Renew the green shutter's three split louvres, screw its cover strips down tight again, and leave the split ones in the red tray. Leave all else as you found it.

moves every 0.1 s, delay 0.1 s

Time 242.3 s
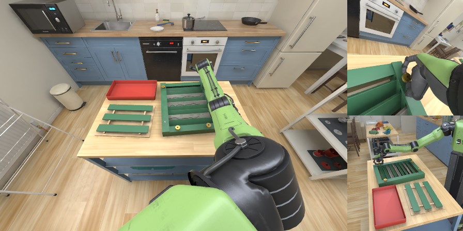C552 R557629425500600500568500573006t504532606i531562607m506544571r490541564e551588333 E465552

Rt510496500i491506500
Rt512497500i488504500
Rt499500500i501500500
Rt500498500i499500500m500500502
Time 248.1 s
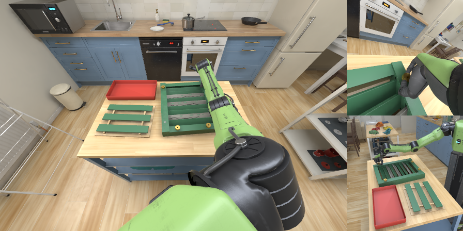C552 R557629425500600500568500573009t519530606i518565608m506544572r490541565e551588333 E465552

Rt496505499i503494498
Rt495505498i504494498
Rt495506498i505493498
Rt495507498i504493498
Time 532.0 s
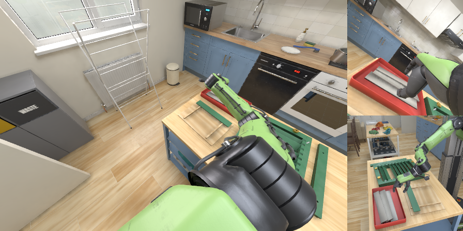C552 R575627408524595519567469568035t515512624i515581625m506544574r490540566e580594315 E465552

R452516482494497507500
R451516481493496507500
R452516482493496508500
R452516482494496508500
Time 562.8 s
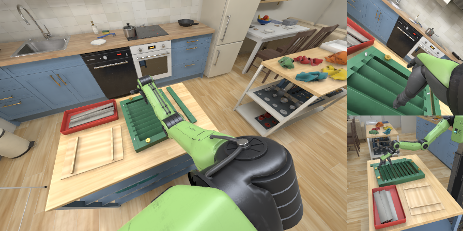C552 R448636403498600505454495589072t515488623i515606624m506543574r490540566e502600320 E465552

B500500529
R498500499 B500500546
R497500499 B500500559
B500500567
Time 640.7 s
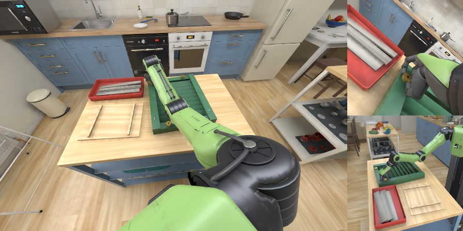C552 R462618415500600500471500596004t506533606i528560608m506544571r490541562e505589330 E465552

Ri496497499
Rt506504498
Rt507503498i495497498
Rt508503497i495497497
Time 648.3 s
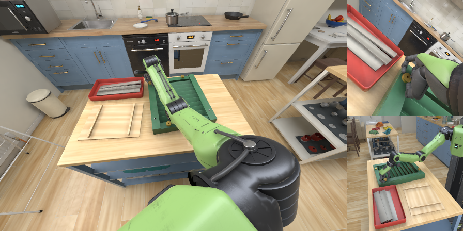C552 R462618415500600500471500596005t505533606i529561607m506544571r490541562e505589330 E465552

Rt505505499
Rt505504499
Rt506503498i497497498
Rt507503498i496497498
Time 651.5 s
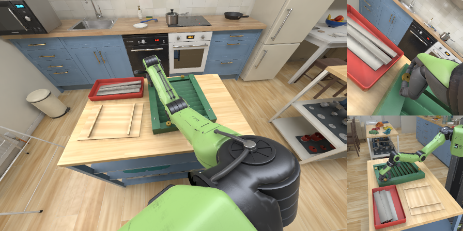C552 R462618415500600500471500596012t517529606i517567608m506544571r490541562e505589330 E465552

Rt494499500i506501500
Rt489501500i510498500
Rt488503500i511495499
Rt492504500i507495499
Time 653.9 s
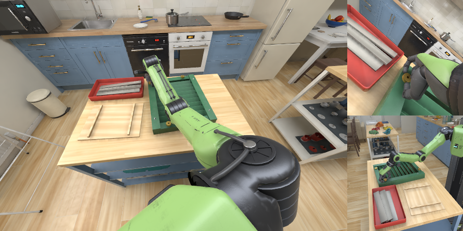C552 R462618415500600500471500596010t506529606i530565608m506544571r490541562e505589330 E465552

Rt502506499i498494499
Rt504508499i495493498
R499500500t505505499
hold
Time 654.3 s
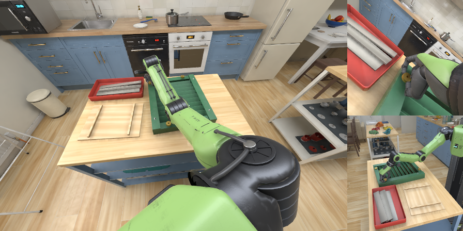C552 R462618415500600500471500596004t506534606i528560608m506544571r490541562e505589330 E465552

Rt505503498i496496498
Rt506503498i495497498
Rt508503498i495497498
Rt508502498i495497498
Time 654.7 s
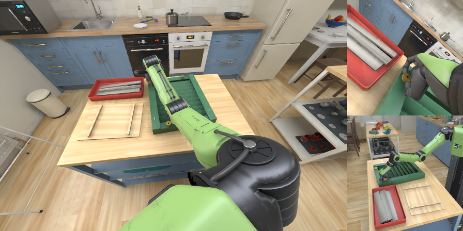C552 R462618415500600500471500596006t509533607i525563609m506544571r490541562e505589330 E465552

Rt508503497i495496497
Rt507503497i495495497
Rt506504497
Rt503498499i498499499
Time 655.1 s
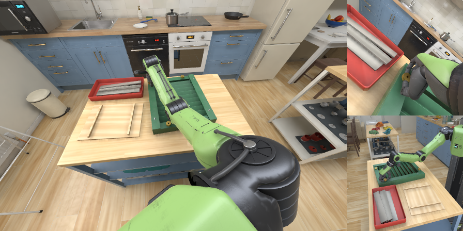C552 R462618415500600500471500596009t516531607i518565609m506544571r490541562e505589330 E465552

Rt502497499i500502499
Rt501497499i500504499
Rt498498500i503503500
Rt493500500i507500500
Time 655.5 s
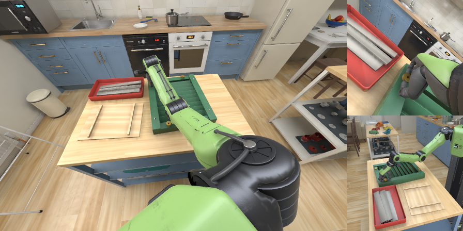C552 R462618415500600500471500596014t517527606i518568608m506544571r490541562e505589330 E465552

Rt489502500i511497500
Rt488503500i510495500
Rt493504500i506495500
R501500500t499506500i500494500
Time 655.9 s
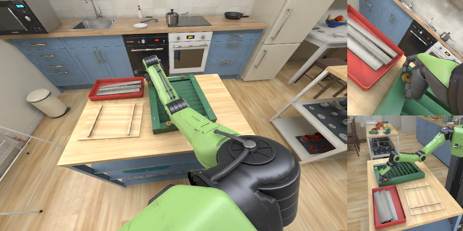C552 R462618415500600500471500596009t504530606i530564608m506544571r490541562e505589330 E465552

Rt504507499i496493499
R500500500t505507498i495493498
Rt505504499i497496499
Rt505504499i496496498
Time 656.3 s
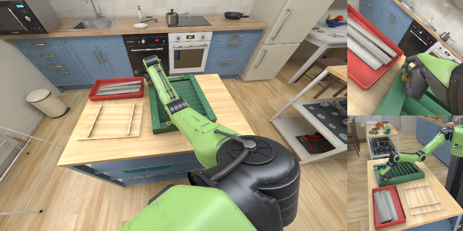C552 R462618415500600500471500596004t506533606i528560608m506544571r490541562e505589330 E465552

Rt506503498i496497498
Rt507503498i495497498
Rt508503498i495497498
Rt508503497i495496497
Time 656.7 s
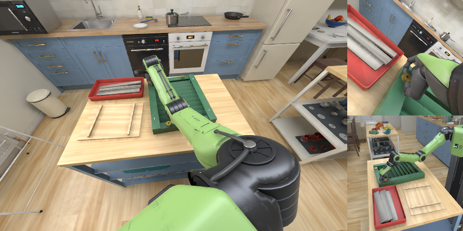C552 R462618415500600500471500596007t510533607i524563609m506544571r490541562e505589330 E465552

Rt508503497i496495497
Ri496494497
Rt505504497
Rt502498499i499501499
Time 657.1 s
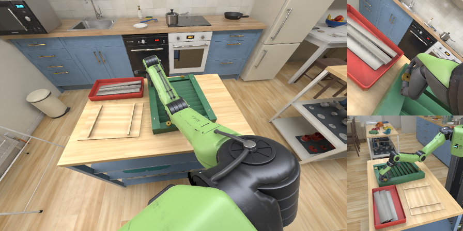C552 R462618415500600500471500596009t517531607i517564609m506544571r490541562e505589330 E465552

Rt501497499i500504499
Rt499497499i501504499
Rt495499500i505502500
Rt490501500i510498500
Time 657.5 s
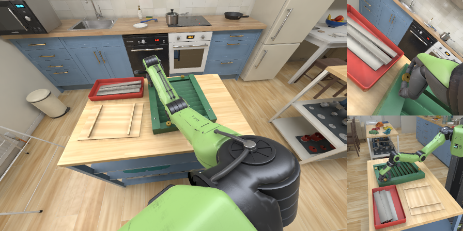C552 R462618415500600500471500596014t516527606i519568608m506544571r490541562e505589330 E465552

Rt488503500i512496500
Rt491504500i508495500
Rt497505500i502494500
Rt502506499i497493499
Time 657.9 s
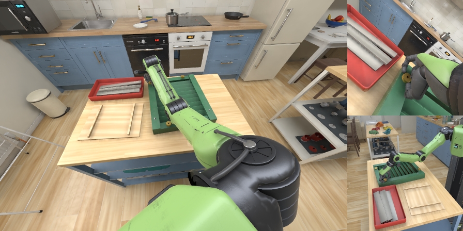C552 R462618415500600500471500596008t504531606i531563608m506544571r490541562e505589330 E465552

Rt505507499i495493499
Rt505505499
Rt505504499
Rt506503498i497497498
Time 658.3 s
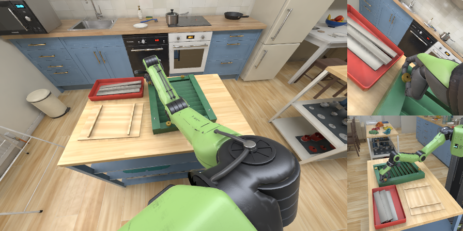C552 R462618415500600500471500596004t506533607i528560609m506544571r490541562e505589330 E465552

Rt507503498i496497498
Rt508503498i495497498
Rt508503497i495496497
Rt508503497i495496497
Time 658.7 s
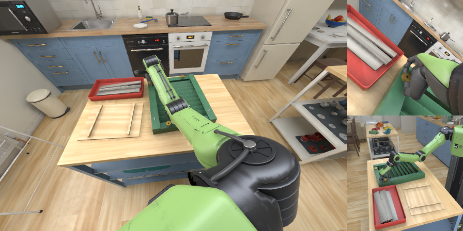C552 R462617415500600500471500596007t512532607i523564609m506544571r490541562e505589330 E465552

Rt507503497i495495497
hold
R499500500t502498499i498500499
Rt501497499i499503500
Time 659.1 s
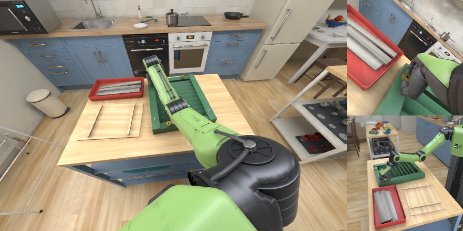C552 R462618415500600500471500596010t517530607i518565608m506544571r490541562e505589330 E465552

Rt501497499i501503499
Rt497498500i503502500
Rt492500500i508500500
Rt488502500i511497500
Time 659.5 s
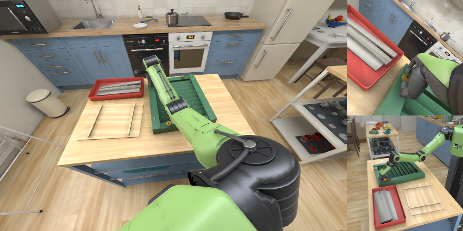C552 R462618414500600500471500596014t514528606i521568608m506544571r490541562e505589330 E465552

Rt489503500i510495500
Rt495504500i505495500
Rt500506499i499494499
Rt504508499i496493498
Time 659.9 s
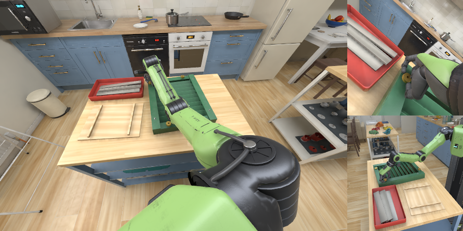C552 R462618414500600500471500596007t505532606i530562608m506544571r490541562e505589330 E465552

Rt506506499i496494498
Ri497496499
Rt505504499i496497499
Rt506503498i496497498
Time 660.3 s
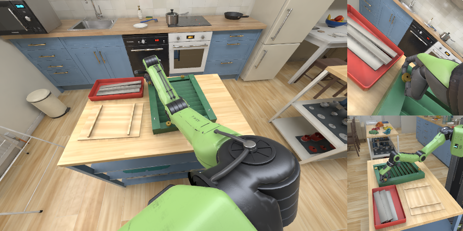C552 R462617415500600500471500596005t507533607i527561608m506544571r490541562e505589330 E465552

Rt507503498i495497498
Rt508503497i495497497
Rt508503497i495496497
Rt507503497i495495497
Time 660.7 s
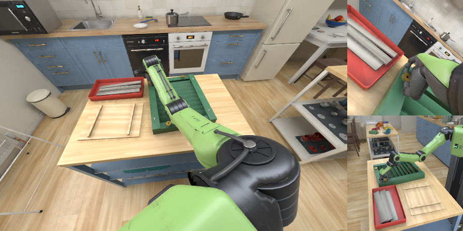C552 R462618414500600500471500596008t513532607i522565609m506544571r490541562e505589330 E465552

hold
Ri498494498
Rt502501498i500497499
Rt501498499i500502500
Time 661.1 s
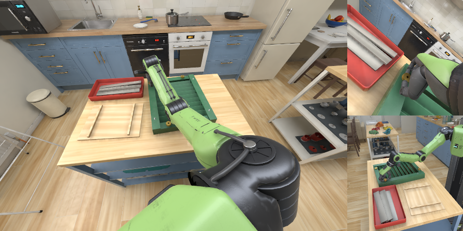C552 R462618415500600500471500596009t517530606i518565608m506544571r490541562e505589330 E465552

Rt501497500i500504500
Rt501497500
hold
hold
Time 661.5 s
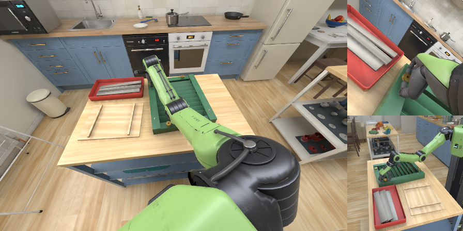C552 R462618414500600500471500596015t518527606i518569608m506544571r490541562e505589330 E465552

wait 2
Rt499498500i500500499m500499503r500499502
Rm500499504r500499504
Rt500501500i500498499
Rt500505500i500495500
hold
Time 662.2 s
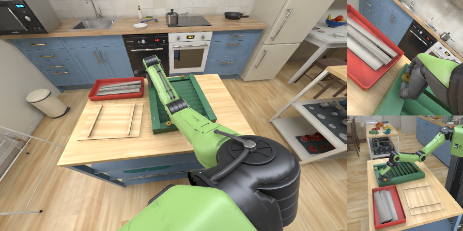C552 R462618414500600500471500596015t518526606i518568607m506543574r490540566e505589330 E465552

Ri500495500
R500500500t500498500i500499500
Rt500500499i501497498m500500499r500500499
Rt500502499i501496498m500500497r500500497
Rt500503499
Rt500503499i500496499m500500497r500500497
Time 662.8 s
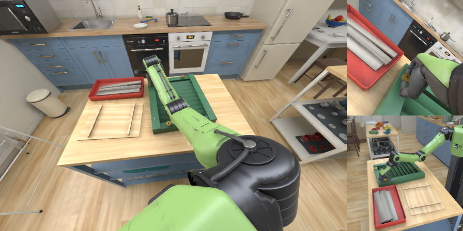C552 R462618415500600500471500596010t518529606i518564607m506543572r490540564e505588330 E465552

Ri500496499m500500497r500500497
Rm500500497
Rm500500497r500500497
Rm500500497
